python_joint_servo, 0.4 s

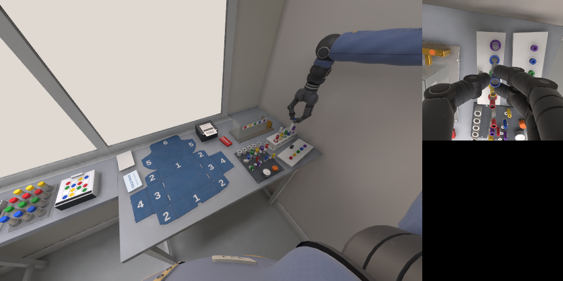R joints 128 61 -136 94 -77 16 -85, 735 -600 178, 1 1 -100, -92 -39 -1, 3, tips 0 -14 177, 15 10 178, -15 13 178. Torso joints 749. Base. Camera 137 -22 668, 70 -10 -71, -14 -99 -1
arm.servo_j([2.237, 1.063, -2.367, 1.648, -1.341, 0.287, -1.478])
arm.gripper.move(0.003)
arm.move_thumb(0.000, -0.014, 0.177)
arm.move_index(0.015, 0.010, 0.178)
arm.move_middle(-0.015, 0.013, 0.178)
torso.move(0.749)
base.move(0.000, 0.000, 0.000)

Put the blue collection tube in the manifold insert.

arm.servo_j([2.213, 1.068, -2.369, 1.649, -1.318, 0.264, -1.482])
arm.gripper.move(0.001)
arm.move_thumb(0.000, -0.012, 0.176)
arm.move_index(0.015, 0.009, 0.178)
arm.move_middle(-0.015, 0.011, 0.177)
